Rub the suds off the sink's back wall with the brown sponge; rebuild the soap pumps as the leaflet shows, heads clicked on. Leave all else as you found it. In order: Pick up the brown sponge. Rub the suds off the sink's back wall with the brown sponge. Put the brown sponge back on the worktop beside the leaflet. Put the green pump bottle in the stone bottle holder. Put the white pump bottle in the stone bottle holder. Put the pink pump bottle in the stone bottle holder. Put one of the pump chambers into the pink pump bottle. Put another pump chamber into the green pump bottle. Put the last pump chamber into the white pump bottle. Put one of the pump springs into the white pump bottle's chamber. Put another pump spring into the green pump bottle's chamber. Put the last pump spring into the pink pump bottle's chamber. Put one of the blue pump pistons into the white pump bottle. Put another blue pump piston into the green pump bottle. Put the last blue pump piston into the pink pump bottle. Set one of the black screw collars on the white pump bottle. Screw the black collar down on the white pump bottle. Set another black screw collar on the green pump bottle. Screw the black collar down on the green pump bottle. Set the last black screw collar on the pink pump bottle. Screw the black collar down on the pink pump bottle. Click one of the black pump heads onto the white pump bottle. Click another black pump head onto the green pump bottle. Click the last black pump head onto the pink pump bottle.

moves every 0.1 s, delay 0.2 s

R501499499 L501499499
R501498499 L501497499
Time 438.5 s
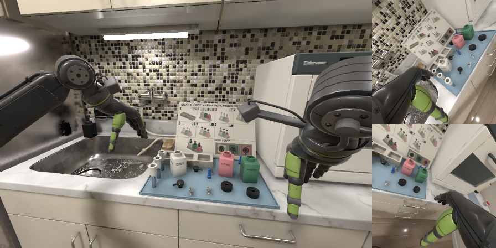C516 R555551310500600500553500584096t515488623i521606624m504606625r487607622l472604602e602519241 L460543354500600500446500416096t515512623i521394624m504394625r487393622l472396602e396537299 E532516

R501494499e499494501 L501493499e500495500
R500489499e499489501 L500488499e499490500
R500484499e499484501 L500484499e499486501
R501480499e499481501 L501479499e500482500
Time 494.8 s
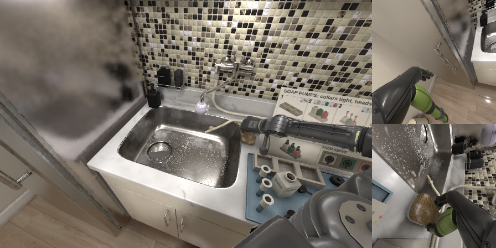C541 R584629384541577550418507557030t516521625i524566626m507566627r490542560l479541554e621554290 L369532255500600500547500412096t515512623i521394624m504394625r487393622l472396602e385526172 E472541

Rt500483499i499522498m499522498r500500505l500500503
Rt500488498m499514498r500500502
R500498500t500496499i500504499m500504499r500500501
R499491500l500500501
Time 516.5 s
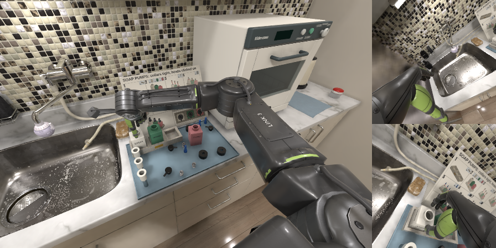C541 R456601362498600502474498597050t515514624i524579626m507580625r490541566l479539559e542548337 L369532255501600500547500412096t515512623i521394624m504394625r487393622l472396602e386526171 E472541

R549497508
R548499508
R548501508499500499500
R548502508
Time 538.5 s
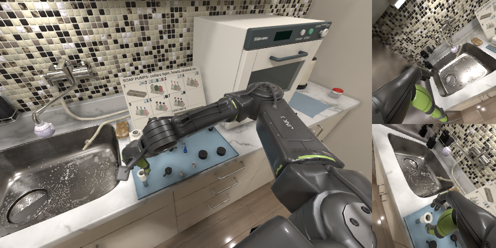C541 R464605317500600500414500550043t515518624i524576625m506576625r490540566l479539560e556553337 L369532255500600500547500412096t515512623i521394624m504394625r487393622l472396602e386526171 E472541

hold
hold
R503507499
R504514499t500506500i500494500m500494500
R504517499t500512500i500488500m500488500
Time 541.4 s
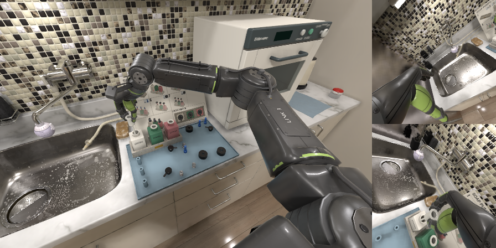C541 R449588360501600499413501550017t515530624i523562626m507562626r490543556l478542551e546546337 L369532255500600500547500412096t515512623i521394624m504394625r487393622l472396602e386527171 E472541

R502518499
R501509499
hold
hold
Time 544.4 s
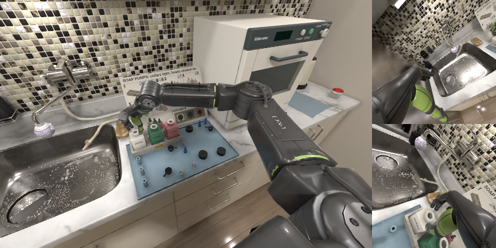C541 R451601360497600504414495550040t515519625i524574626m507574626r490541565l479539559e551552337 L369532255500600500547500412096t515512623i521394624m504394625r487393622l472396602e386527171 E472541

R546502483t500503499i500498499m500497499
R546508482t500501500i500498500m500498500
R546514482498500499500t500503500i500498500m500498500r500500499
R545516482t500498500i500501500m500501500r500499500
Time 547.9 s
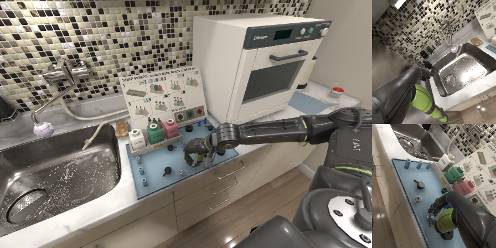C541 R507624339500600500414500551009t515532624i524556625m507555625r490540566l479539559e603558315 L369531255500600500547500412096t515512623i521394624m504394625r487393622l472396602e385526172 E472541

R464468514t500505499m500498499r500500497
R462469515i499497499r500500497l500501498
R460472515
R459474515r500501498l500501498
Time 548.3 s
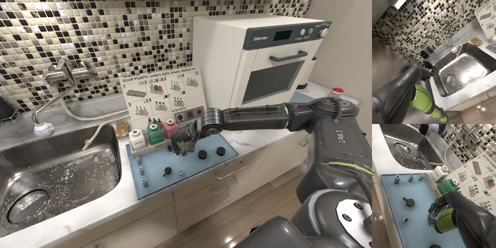C541 R491611345500600499414501551008t515533624i524557626m506555625r490540562l479540556e591556325 L369532255500600500547500412096t515512623i521394624m504394625r487393622l472396602e385526171 E472541

R458475516
R457476516
R456479516
R456484517e454492510
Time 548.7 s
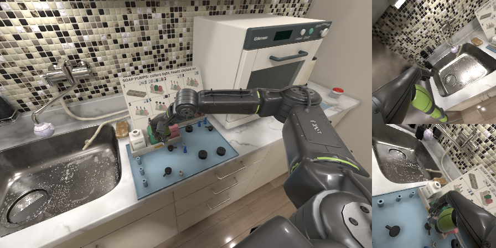C541 R471601352501600499414501551008t515533624i523557626m506555625r490541560l479540554e572553334 L369532255500600500547500412096t515512623i521394624m504394625r487393622l472396602e385526171 E472541

R456490517e453494507
R459495516t500506499i500496499r500501499e456497504 Le500500500
R469499512t500506498m500497499r500501498l500500499
R482500508t500507498
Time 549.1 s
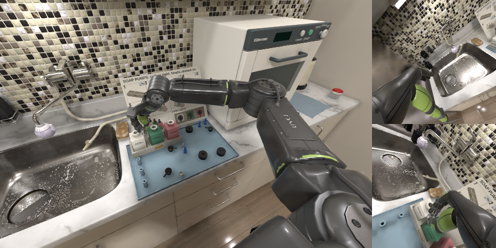C541 R452598359501600499414501551008t515533624i524556626m506555625r490542560l479540554e552550337 L369533255500600500547500412096t515512623i521394624m504394625r487393622l472396602e386527171 E472541

R493499504l500501499
R500499501501500501500r500500499l500501499
hold
hold
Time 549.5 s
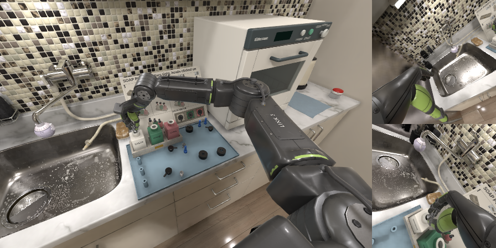C541 R449598361500600500414500551007t515534624i524556626m507556625r490542558l478541553e546551337 L369532255500600500547500412096t515512623i521394624m504394625r487393622l472396602e386527171 E472541

hold
hold
hold
hold
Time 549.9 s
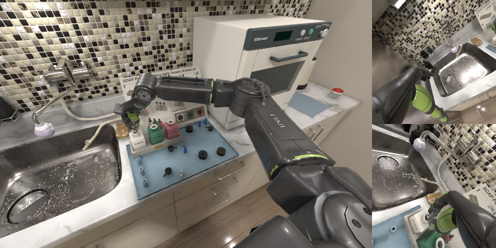C541 R449598361500600500414500551007t515534624i524556626m507556625r490542558l478541552e546551337 L369532255500600500547500412096t515512623i521394624m504394625r487393622l472396602e386527171 E472541

hold
R502499499
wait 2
R502501500502500502500
R503502500503500504500
R503504500503500504500
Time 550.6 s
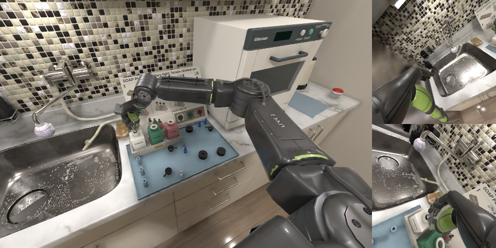C541 R449599361498600502414498551007t515534624i524556626m507556625r490542558l478541552e547551337 L369532255500600500547500412096t515512623i521394624m504394625r487393622l472396602e386527171 E472541

R502506499502500503500
R502506499
R502505500
R501503500
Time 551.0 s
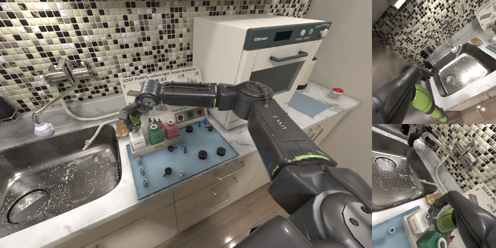C541 R449601361495600504414493551007t515534624i524556626m507556625r490542558l478541552e550553337 L369532255500600500547500412096t515512623i521394624m504394625r487393622l472396602e386527171 E472541

R501501500
hold
hold
Rt501505499m500498499
Rt500502500i500499500m500499500
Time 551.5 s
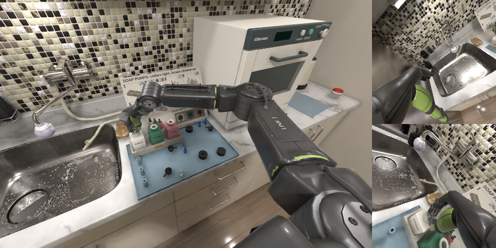C541 R449602361495600504414493551007t515534624i524556626m507556625r490542558l478541552e550554337 L369532255500600500547500412096t515512623i521394624m504394625r487393622l472396602e386527171 E472541

Rt500499500i500501500m500501500
Rt500497500i500503500m500503500
Rt500495500i500505500m500505500
Rt500491500i500511500m500512500r500500502l500499502
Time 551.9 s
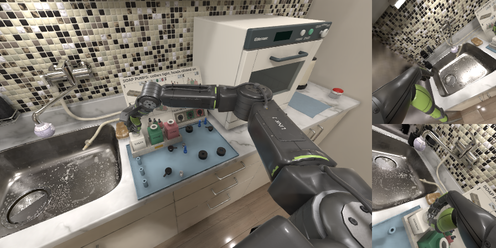C541 R449602361495600504414493551011t515532624i524558626m507557625r490542558l478541552e550554337 L369532255500600500547500412096t515512623i521394624m504394625r487393622l472396602e386527171 E472541

Rt500496500i499509500m500509500l501498505
Ri499505500r500499506
Rl500500503
Rr500499504l500500502
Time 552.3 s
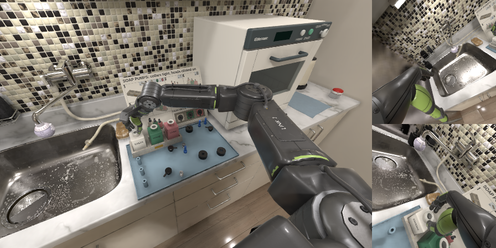C541 R449602361495600504414493551027t515526624i524568626m507567625r490541562l479539557e550554337 L369532255500600500547500412096t515512623i521394624m504394625r487393622l472396602e386527171 E472541

R502498499l500500502
R506495496500498500500r500500502
R513491492500494500500t500499500i500501500m500501500
R525493483500488500500
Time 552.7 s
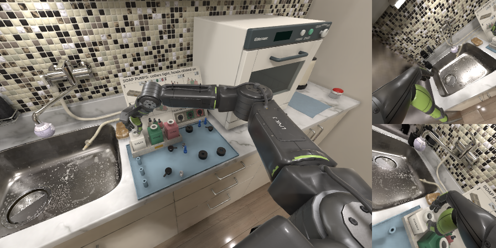C541 R451601360495600504413494548026t515526624i524568626m507568625r490541566l479539559e551554337 L369532255500600500547500412096t515512623i521394624m504394625r487393622l472396602e386527171 E472541

R537498476500482499500e538498497
R542506472499475498500t500499500
R543513471499471498500
R541517472499469498500
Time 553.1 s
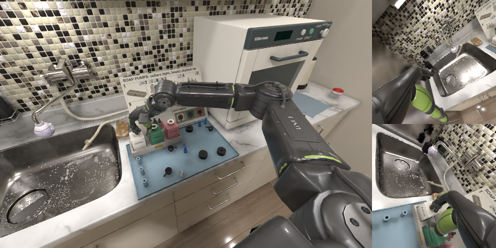C541 R464601351496600503403495525028t515525624i524568626m507568625r490541566l479539559e566553335 L369532255500600500547500412096t515512623i521394624m504394625r487393622l472396602e386526171 E472541

R540520473499467498500
R540523473499468498500
R540525472499470498500
R539526473499473498500e520508490
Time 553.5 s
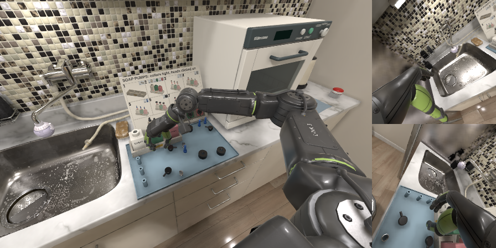C541 R483611337498600501404498472029t515525624i524568626m507568625r490541566l479539559e579559331 L369532255500600500547500412096t515512623i521394624m504394625r487393622l472396602e386526171 E472541

R535526476500478498500
R526520482500484499500
R517513489499490499500
R508506495499495499500
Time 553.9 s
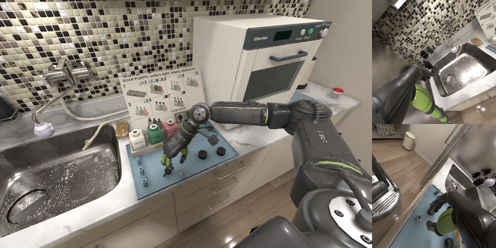C541 R496621329500600501415500447029t515525624i524568626m507568625r490541566l479539559e587563327 L369532255500600500547500412096t515512623i521394624m504394625r487393622l472396602e385527171 E472541

hold
R501499499500500500500
hold
hold
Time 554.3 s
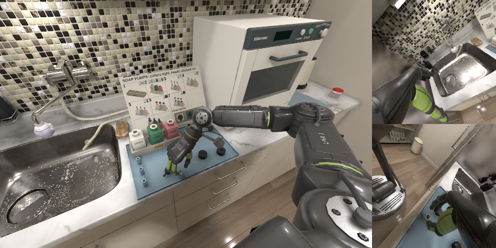C541 R498622328500600500418500443029t515525624i524568626m507568625r490541566l479539559e588563326 L369532255500600500547500412096t515512623i521394624m504394625r487393622l472396602e385526171 E472541

R501505501
R501511502t500505500i500493500m500494500
R501513501
R500512500t500505500i500493500m500494500
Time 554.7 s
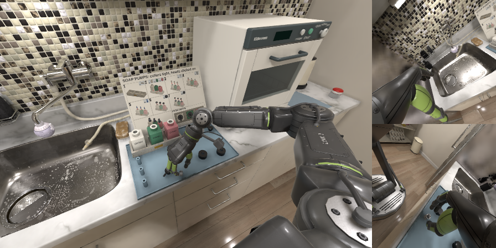C541 R498626328500600500418500443023t515527624i524565626m507565626r490541566l479539559e587564326 L369532255500600500547500412096t515512623i521394624m504394625r487393622l472396602e385526171 E472541

R500507499t500504500i500493499m500494500
R501502499t500504500i500493500m500494500
Rt500504500i500494500m500494500
Rt500505500i500494500m499494500
